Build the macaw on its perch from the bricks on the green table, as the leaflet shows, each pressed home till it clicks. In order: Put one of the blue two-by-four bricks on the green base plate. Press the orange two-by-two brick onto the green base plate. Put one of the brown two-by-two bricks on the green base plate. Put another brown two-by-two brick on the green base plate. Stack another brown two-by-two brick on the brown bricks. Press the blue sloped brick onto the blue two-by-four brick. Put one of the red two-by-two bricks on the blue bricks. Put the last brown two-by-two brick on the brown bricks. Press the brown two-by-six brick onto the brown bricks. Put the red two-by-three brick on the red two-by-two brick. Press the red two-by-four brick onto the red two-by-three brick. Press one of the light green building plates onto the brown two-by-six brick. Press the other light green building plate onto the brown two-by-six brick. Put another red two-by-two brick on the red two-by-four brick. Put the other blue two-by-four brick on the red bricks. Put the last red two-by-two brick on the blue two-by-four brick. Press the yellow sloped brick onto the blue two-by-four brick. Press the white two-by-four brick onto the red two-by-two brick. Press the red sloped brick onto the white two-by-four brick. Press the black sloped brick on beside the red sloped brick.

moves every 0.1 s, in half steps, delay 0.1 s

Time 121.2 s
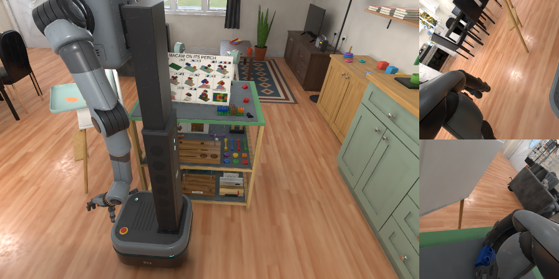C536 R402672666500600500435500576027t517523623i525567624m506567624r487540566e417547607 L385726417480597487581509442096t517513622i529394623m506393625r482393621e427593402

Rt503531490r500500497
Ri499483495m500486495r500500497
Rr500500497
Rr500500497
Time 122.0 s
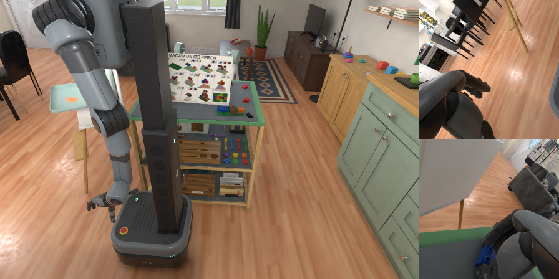C536 R402672666500600500435500576025t516524623i525566625m506566624r487541558e417547607 L385726417480597487581509442096t517513622i529394623m506393625r482393621e427593402

Rr500501499
R500498500
R500488500
R500470500
R500442500
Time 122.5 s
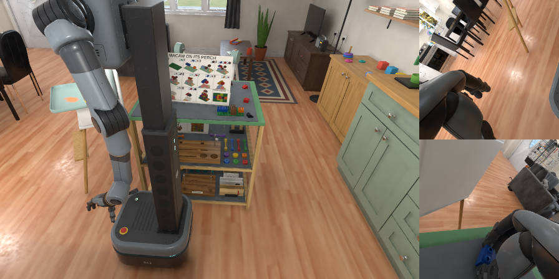C536 R402671666500600500435500576025t516524623i525566625m506567625r487542557e417546607 L385726417480597487581509442096t517513622i529394623m506393625r482393621e427593402

R497416501500496500500
R497394501500488500500
R498384499500482500500
R501378498497478501500
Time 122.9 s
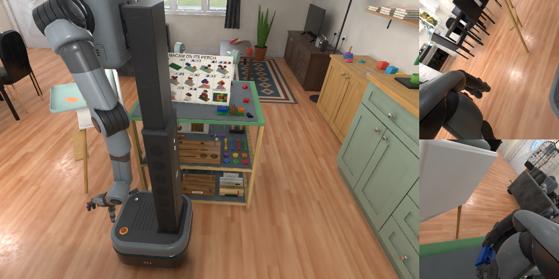C536 R402655667500600501432499573025t516524623i525566625m506567625r487542557e415529609 L385726417480597487581509442096t517513622i529394623m506393625r482393621e427593402

R501378498497474501500
R505382496497470501500
R507382493497468501500
R516386486497468501500t505530490i499483494m500486494r500501499
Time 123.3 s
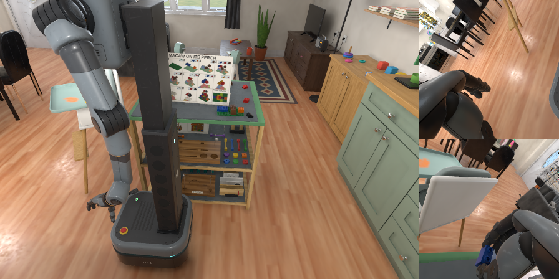C536 R403629666500600501420500559025t516524623i525566625m506567625r487542557e408509606 L385726417480597487581509442096t517513622i529394623m506393625r482393621e427593402

R524388480497466501500
R542402467497466501500
R559416455497464501500
R572442441497462501500
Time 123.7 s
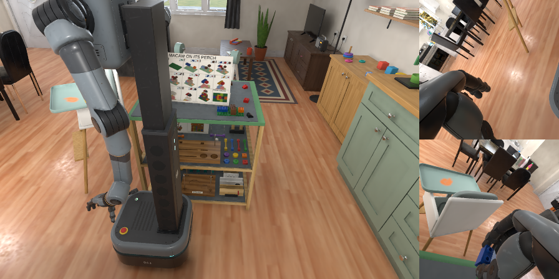C536 R408605662500600501408500538025t517524623i525566625m506566624r486543556e400497601 L385726417480597487581509442096t517513622i529394623m506393625r482393621e427593402

R582464433497462501500
R590484429497460501500
R590496429497460501500
R590502429497460501500
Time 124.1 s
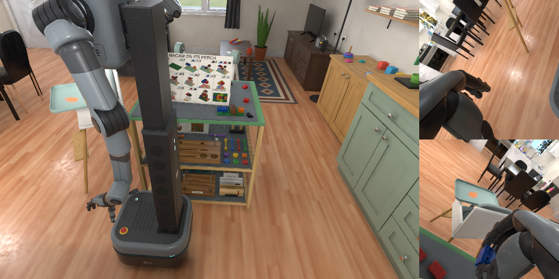C536 R424596648501600501401500511025t517524623i525566625m506566624r486543556e399495600 L385726417480597487581509442096t517513622i529394623m506393625r482393621e427593402

R591504427497460501500
R591506427497458501500
R591504427497458501500
R591504427499458502500
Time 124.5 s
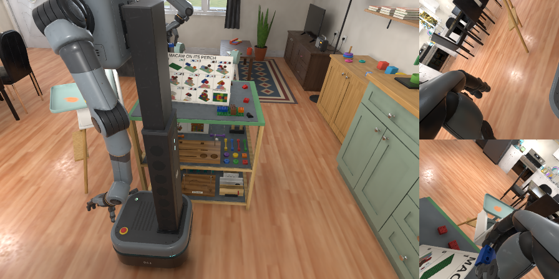C536 R443597633500600501402500481025t517524623i525566625m506566624r486543556e405501603 L385726417480597487581509442096t517513622i529394623m506393625r482393621e427593402

R591504427499458502500
R588504428498460499500
R588504428498460499500
R588508428498460499500
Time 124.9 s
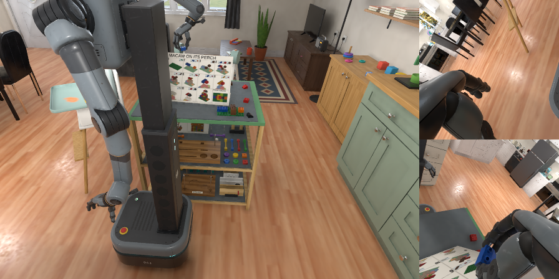C536 R462598618500600501412500452025t517524623i525566625m506566624r486543556e412506605 L385726417480597487581509442096t517513622i529394623m506393625r482393621e427593402

R588512428498460499500
R586522431500460500500
R583534432500460500500
R579548434499462497500
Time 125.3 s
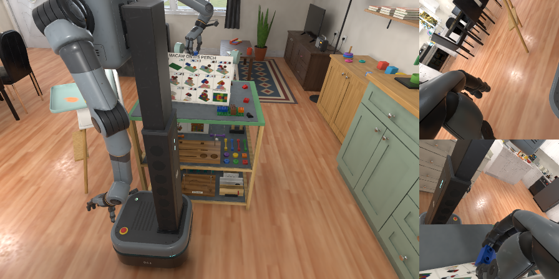C536 R481600602499600500430500429025t517524623i525566625m506566624r486543556e420512606 L385726417480597487581509442096t517513622i529394623m506393625r482393621e427593402

R575560436499462497500e539546498
R568572441500464500500
R560582446500464500500
R558590449499466497500
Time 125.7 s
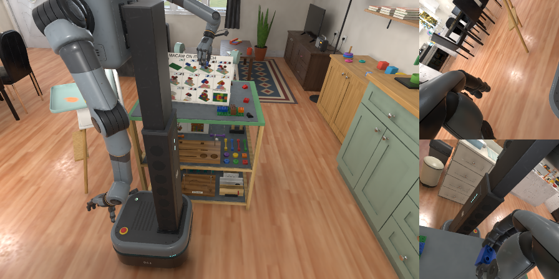C536 R497613589499600500452499412025t517524623i525566625m506566624r486543556e430522605 L385726417480597487581509442096t517513622i529394623m506393625r482393621e427593402

R553594453500468496500
R550600454501468498500
R547600456501470498500
R543600458501474498500
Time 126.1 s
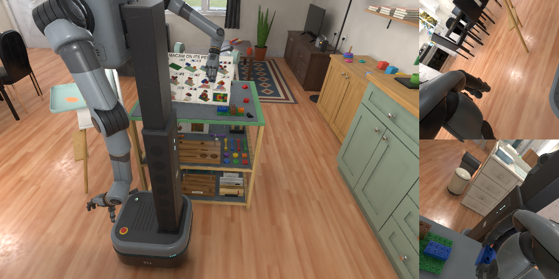C536 R509632578499600499475499403025t517524623i525566625m506566624r486543556e440534601 L385726417480597487581509442096t517513622i529394623m506393625r482393621e427593402

R541596462501478498500
R536578468502484497500
R528562475502488497500
R518542483501492498500
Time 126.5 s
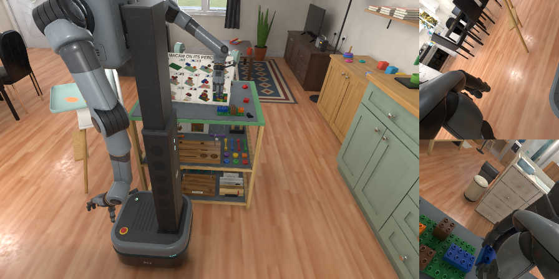C536 R518652570499600499491499400025t517524623i525566625m506566624r486543556e448548594 L385726417480597487581509442096t517513622i529394623m506393625r482393621e427593402

R509528489501494498500
R505512496
hold
R500500500
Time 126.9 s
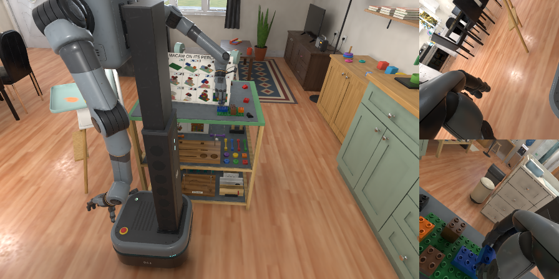C536 R520658567500600500496500400025t517524623i525566625m506566624r486543556e451553590 L385726417480597487581509442096t517513622i529394623m506393625r482393621e427593402

hold
R498502499
R494512499500500496500
R490522496501498494500
R490528496
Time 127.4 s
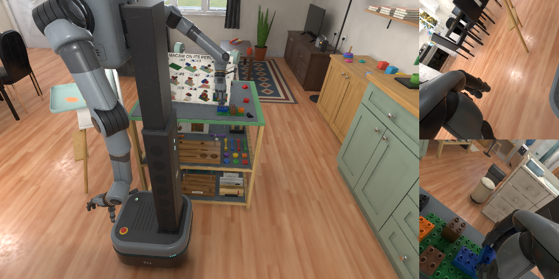C536 R520659567501600500496500400025t517524623i525566625m506566624r486543556e450553590 L385726417480597487581509442096t517513622i529394623m506393625r482393621e427593402

R495528497499500497500e495524492
R499524502
R499518506
R497506498
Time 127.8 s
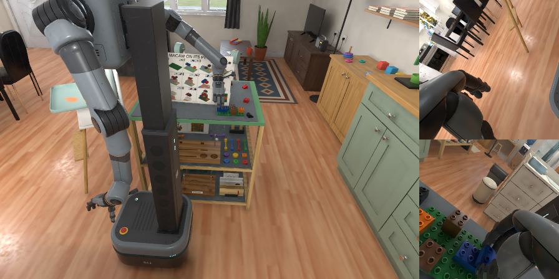C536 R519665567503600500497500400025t517524623i525566625m506566624r486543556e450557589 L385726417480597487581509442096t517513622i529394623m506393625r482393621e427593402

R493502493
R498504496i499482494m500488495
R506504501
R508502505
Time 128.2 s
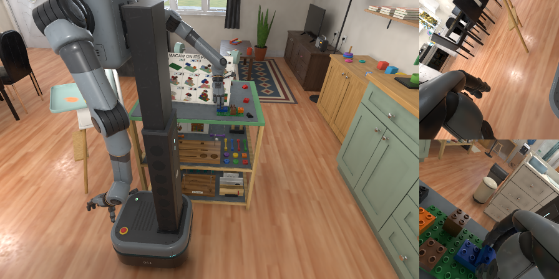C536 R519665566504600500497500400025t517524623i525566625m506566624r486543556e450557589 L385726417480597487581509442096t517513622i529394623m506393625r482393621e427593402

R507500507
R502502504
R497506498
R492504497
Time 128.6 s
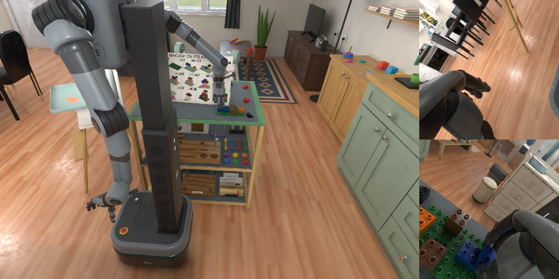C536 R519665567503600500496500400025t517524623i525566625m506566624r486543556e450558588 L385726417480597487581509442096t517513622i529394623m506393625r482393621e427593402

R489502498
R497504498
R505504496
R504506498
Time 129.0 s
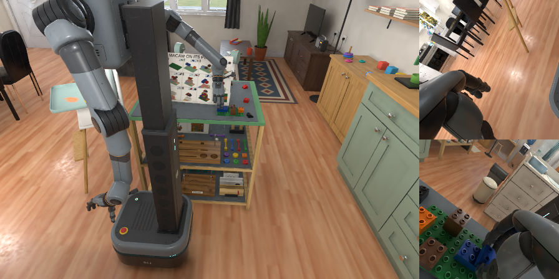C536 R519666567504600500497500400025t518524623i525566625m506566624r486543556e450557589 L385726417480597487581509442096t517513622i529394623m506393625r482393621e427593402

R501508498
R500514500
R500520500
R500522500
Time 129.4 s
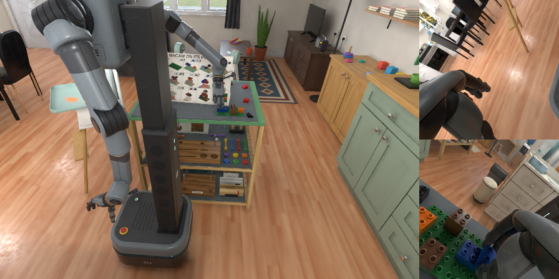C536 R519666567504600500497500400025t517524623i525566625m506566624r486543556e450558588 L385726417480597487581509442096t517513622i529394623m506393625r482393621e427593402

R500522500t503531489i499484494m500487495
hold
hold
R500512500
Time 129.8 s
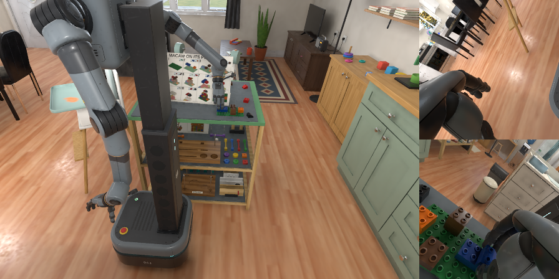C536 R519667567504600500497500400025t517524623i525565624m506565623r486543556e451559587 L385726417480597487581509442096t517513622i529394623m506393625r482393621e427593402

R500502500
hold
hold
R501502498
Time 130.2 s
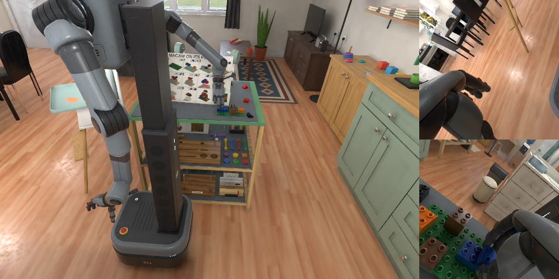C536 R519666567504600500496500400025t517524623i525566624m506566624r486543556e450558588 L385726417480597487581509442096t517513622i529394623m506393625r482393621e427593402

hold
Rt502524493i499488497m500490496
Rt501508498i500496499m500497499
Rt500499500i500501500m500501500
Rt500499500i500501500m500501500
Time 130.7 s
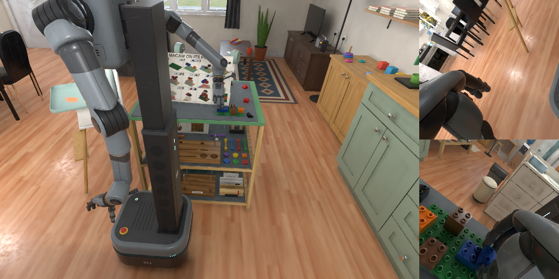C536 R519666567504600500496500400027t517523623i525566624m506566624r486543556e450558588 L385726417480597487581509442096t517513622i529394623m506393625r482393621e427593402

Rt500499500i500502500m500502500
Rt500499500i500502500m500502500
Rt500496500i501506500m500506500r500499502
Rt500490500i501511500m500511500r500499505
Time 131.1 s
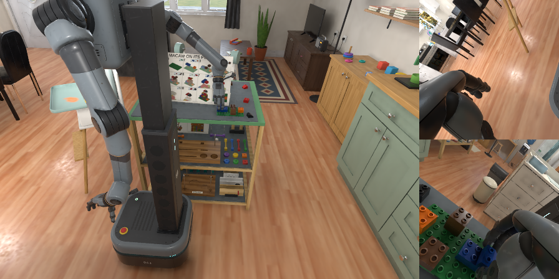C536 R519667567504600500497500400032t516520623i526569624m506569624r486543556e450558588 L385726417480597487581509442096t517513622i529394623m506393625r482393621e427593402

Rt500487500i501514500m500514500r500499505
Rt500491500r500499505
Rt500496500r500499505
Ri500502500r500499505
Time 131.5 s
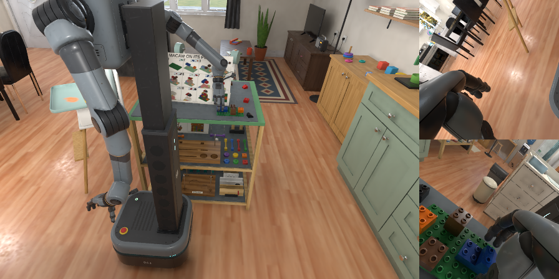C536 R519667566504600500497500400058t516508623i527583624m506583624r487541562e450558588 L385726417480597487581509442096t517513622i529394623m506393625r482393621e427593402

Rt500501500
hold
R500498500
R500488500
R497472501
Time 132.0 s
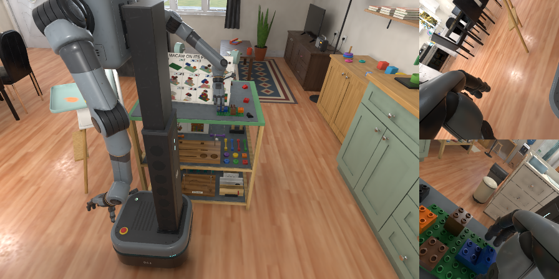C536 R519667566504600500497500400058t516509623i527584624m506584624r487541566e450558588 L385726417480597487581509442096t517513622i529394623m506393625r482393621e427593402

R486452503
R468434506
R439428511e444428559
R412428516499500502500
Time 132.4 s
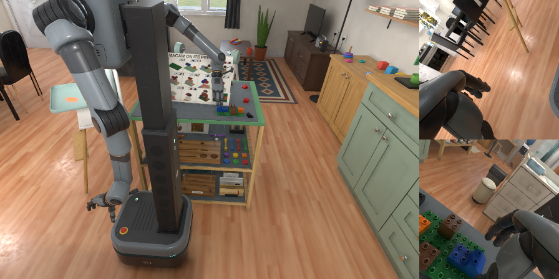C536 R516657567504600500496501400058t516509623i527584624m506584624r487541566e446549595 L385726417480597487581509442096t517513622i529394623m506393625r482393621e427593402

R398432519
R394438518
R390454518498500503500
R386464520
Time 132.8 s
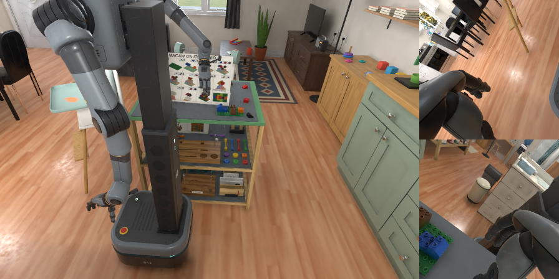C536 R496642571504600501497501400058t516509623i527584624m506584624r487541566e431531605 L385726417480597487581509442096t517513622i529394623m506393625r482393621e427594402

R382474523
R380482522499500502500
R380486522
R380486522501500503500
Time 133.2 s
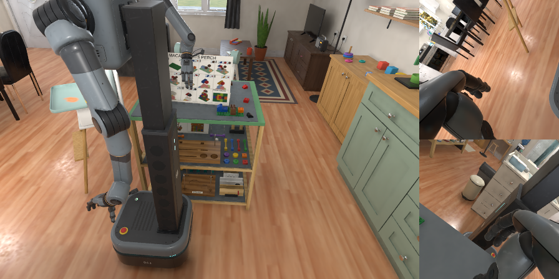C536 R470636575503600500497500400058t516509623i527584624m506584624r487541566e417515607 L385726417480597487581509442096t517513622i529394623m506393625r482393621e427594402

R383486521
R381486520
R382486523499500502500
R380486522
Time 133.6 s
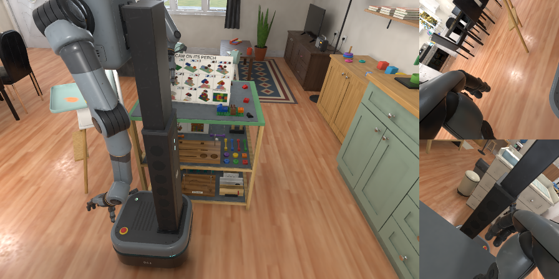C536 R445633579502600501497501400058t516509623i527584624m506584624r487541566e408504604 L385726417480597487581509442096t517513622i529394623m506393625r482393621e427594402

R380488522498500503500
R383490521
R386492520
R394492518
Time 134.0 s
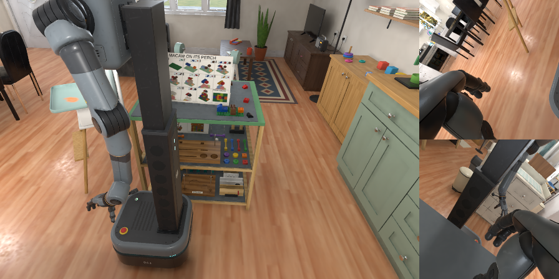C536 R419630584501600500497500400058t516509623i527584624m506584624r487541566e402496601 L385726417480597487581509442096t517513622i529394623m506393625r482393621e427594402

R409494516
R428496514501500503500
R452498508
R472498506
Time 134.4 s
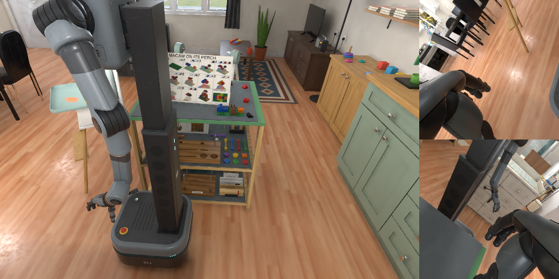C536 R399629587501600500497500400058t516509623i527584624m506584624r487541566e400495600 L385726417480597487581509442096t517513622i529394623m506393625r482393621e427594402

R489500503
R496500500
hold
hold
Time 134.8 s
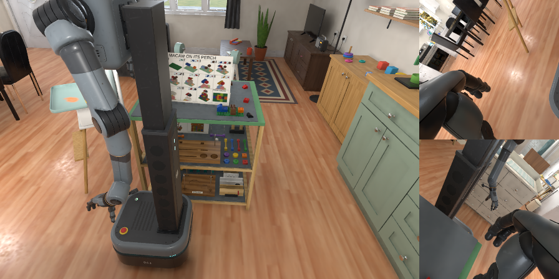C536 R395629588500600500497500400058t516509623i527584624m506584624r487541566e399495600 L385726417480597487581509442096t517513622i529394623m506393625r482393621e427594402

hold
B496500500
B489500500
B481500500
B473500501
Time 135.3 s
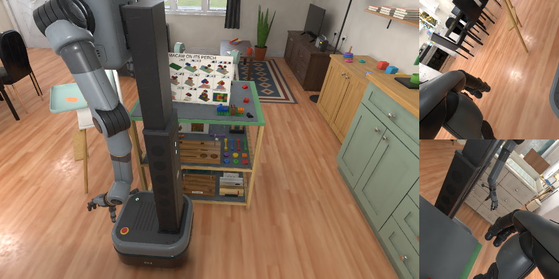C536 R396629588500600500497500400058t516509623i527584624m506584624r487541566e402495600 L387726417480597487581509442096t517513622i529394623m506393625r482393621e429594402

B466500501
B459500501
B452500501
B447500501
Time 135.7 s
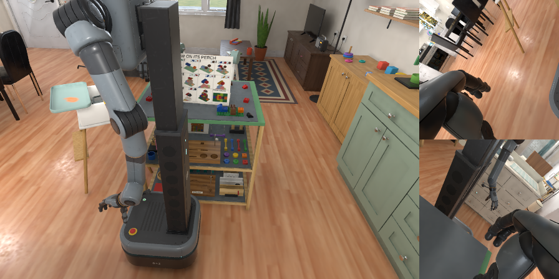C536 R411629587500600500497500400058t516509623i527584624m506584624r487541566e415495599 L401726416480597487581509442096t517513622i529394623m506393625r482393621e444594401

B442500501
B437500501
B434500501
B430500502
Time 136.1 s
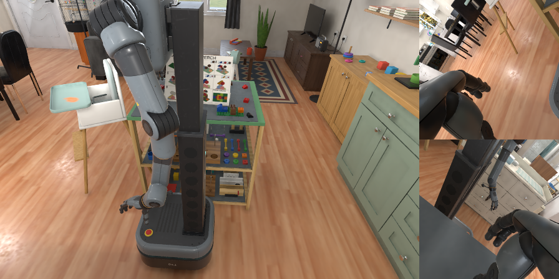C536 R435629586500600500497500400058t516509623i527584624m506584624r487541566e439495597 L426726414480597487581509442096t517513622i529394623m506393625r482393621e468594399

B429500502
B428500502
B428500501
B428500501
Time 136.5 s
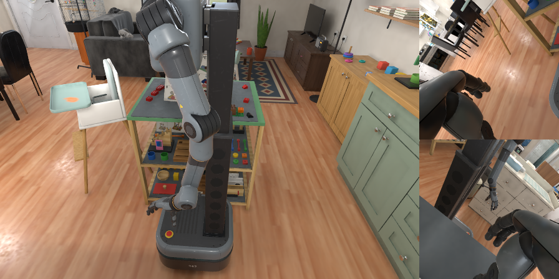C536 R465629584500600500498500400058t516509623i527584624m506584624r487541566e469495595 L457726413480597487581509442096t517513622i529394623m506393625r482393621e499594398

B431500502
B433500502
B437500501
B440500501
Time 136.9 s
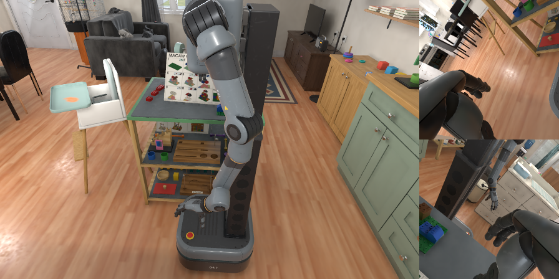C536 R495629582500600500498500400058t516509623i527584624m506584624r487541566e499495593 L487726411480597487582509443096t517513622i529394623m506393625r482393621e529594396

B446500501
B452500501
B458500501
B465500501
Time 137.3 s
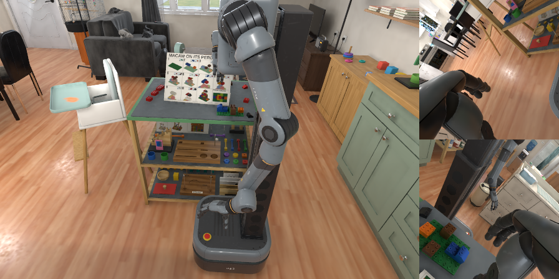C536 R519629581500600500498500400058t516509623i527584624m506584624r487541566e522495592 L511726410480597487582509443096t517513622i529394623m506393625r482393621e553594395

B473500501
B480500500
B487500500
hold
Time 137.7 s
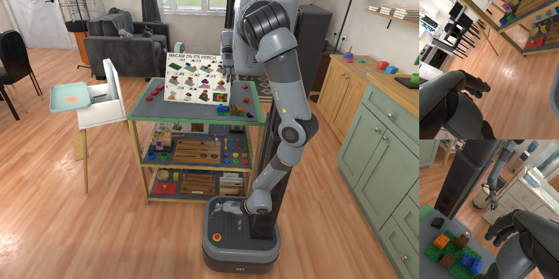C536 R531629580500600500499500400058t516509623i527584624m506584624r487541566e535495592 L524726409480597487582509443096t517513622i529394623m506393625r482393621e566594394

hold
hold
hold
hold
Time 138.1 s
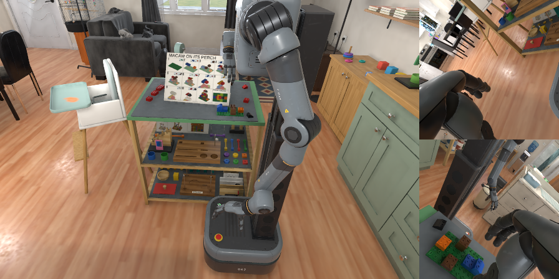C536 R531629580500600500499500400058t516509623i527584624m506584624r487541566e536495591 L525726409480597487582509443096t517513622i529394623m506393625r482393621e567594394

hold
hold
hold
hold
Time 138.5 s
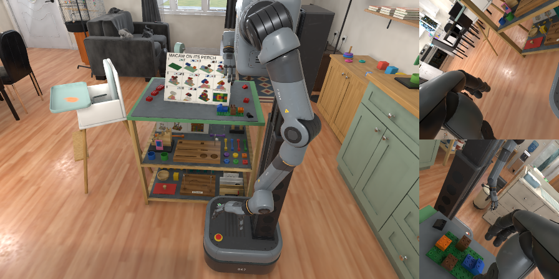C536 R532629580500600500499500400058t516509623i527584624m506584624r487541566e536495591 L525726409480597487582509443096t517513622i529394623m506393625r482393621e567594394

R487502501500502500500
R475506503500506500500
R452512505500514500500
R430518510500522500500
